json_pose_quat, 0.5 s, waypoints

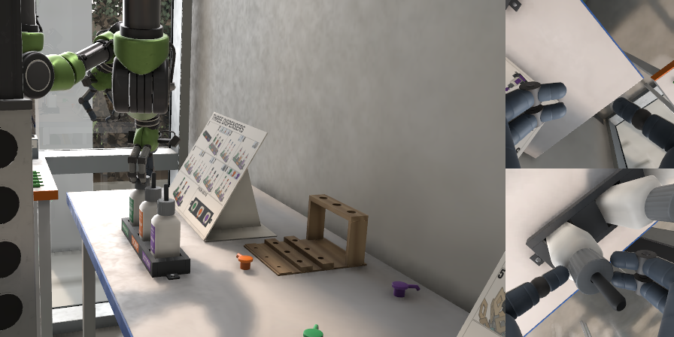R 304 102 125, -30 -26 -92, -70 -60 40, 40, tips 0 -29 130, 12 28 131, -12 28 130. L 367 386 241, 0 0 -100, -34 94 0, 45, tips 0 32 130, 12 -31 131, -12 -31 131. Base. Camera -479 -1051 464, 69 69 -20, 71 -70 5
{"right": {"position": [0.304, 0.102, 0.125], "rotation": [0.184, 0.890, -0.409, -0.083], "gripper": 0.040, "thumb": [0.000, -0.029, 0.130], "index": [0.012, 0.028, 0.131], "middle": [-0.012, 0.028, 0.130]}, "left": {"position": [0.367, 0.386, 0.241], "rotation": [0.002, 0.173, -0.985, 0.002], "gripper": 0.045, "thumb": [0.000, 0.032, 0.130], "index": [0.012, -0.031, 0.131], "middle": [-0.012, -0.031, 0.131]}, "base": [0.000, 0.000, 0.000]}

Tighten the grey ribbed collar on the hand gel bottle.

{"right": {"position": [0.305, 0.101, 0.123], "rotation": [0.184, 0.905, -0.376, -0.075], "gripper": 0.019, "thumb": [0.000, -0.026, 0.130], "index": [0.012, 0.024, 0.130], "middle": [-0.012, 0.025, 0.131]}, "left": {"position": [0.367, 0.386, 0.242], "thumb": [0.000, 0.032, 0.129], "index": [0.012, -0.031, 0.130], "middle": [-0.012, -0.031, 0.130]}}
